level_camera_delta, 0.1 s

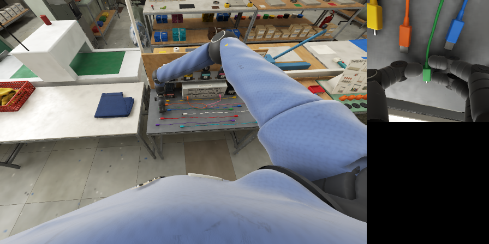R -197 873 666, -12 99 0, 26 3 -96, 11, tips 0 -20 158, 15 9 160, -15 17 160. Base. Camera 877, 0 85 52, 100 0 0

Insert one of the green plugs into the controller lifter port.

R500501500500500500493t500507498i500497498m500495498
